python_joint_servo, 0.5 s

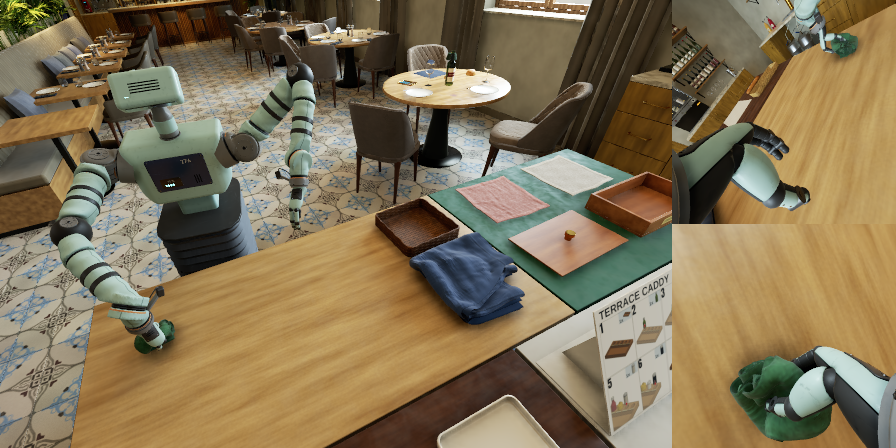R joints 88 24 -93 49 129 -93 39, 537 -111 36, -62 -36 -69, 61 34 -72, 16, tips 13 24 105, 18 53 106, 4 53 106. L joints 28 137 -50 144 72 -10 46, 325 362 181, 0 0 -100, -96 29 0, 48, tips 12 -9 105, 18 -70 105, 4 -70 105. Torso joints 243. Base. Camera 1218 313 853, -77 16 -62, 25 97 -6
right.servo_j([1.537, 0.428, -1.630, 0.850, 2.245, -1.631, 0.677])
right.gripper.move(0.016)
right.move_thumb(0.013, 0.024, 0.105)
right.move_index(0.018, 0.053, 0.106)
right.move_middle(0.004, 0.053, 0.106)
left.servo_j([0.480, 2.389, -0.870, 2.505, 1.261, -0.169, 0.797])
left.gripper.move(0.048)
left.move_thumb(0.012, -0.009, 0.105)
left.move_index(0.018, -0.070, 0.105)
left.move_middle(0.004, -0.070, 0.105)
torso.move(0.243)
base.move(0.000, 0.000, 0.000)

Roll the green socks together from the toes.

right.servo_j([1.527, 0.626, -1.610, 1.213, 1.945, -1.270, 0.753])
right.gripper.move(0.035)
right.move_thumb(0.013, 0.016, 0.103)
right.move_index(0.017, 0.063, 0.105)
right.move_middle(0.003, 0.063, 0.105)
left.servo_j([0.478, 2.388, -0.868, 2.503, 1.262, -0.169, 0.795])
left.gripper.move(0.049)
left.move_middle(0.004, -0.069, 0.105)
